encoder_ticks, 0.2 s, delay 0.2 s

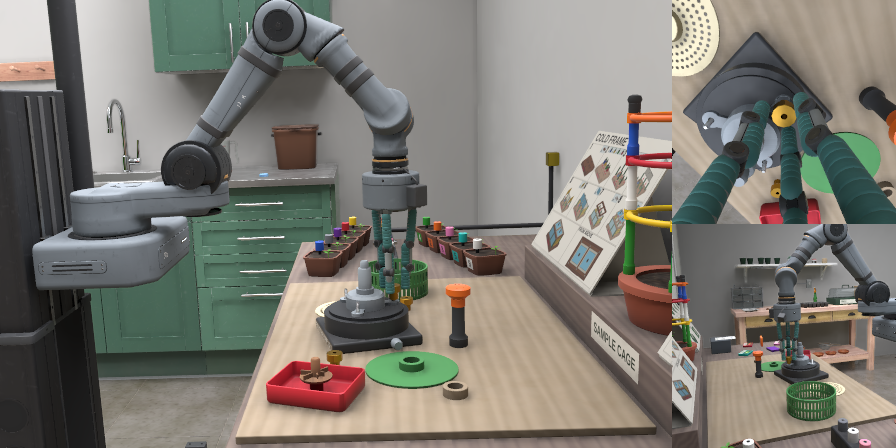R joints -8 11 28 111 -12 47 61, 559 3 106, 0 0 -100, 97 24 0, 30. Torso joints 744. Base. Camera 514 -1223 439, -4 98 -18, 100 4 -4
1961,2169,2370,3317,1908,2582,2738,30,744,0,0,2048

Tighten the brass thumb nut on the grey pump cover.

1963,2170,2363,3322,1913,2579,2735,21,744,0,0,2048
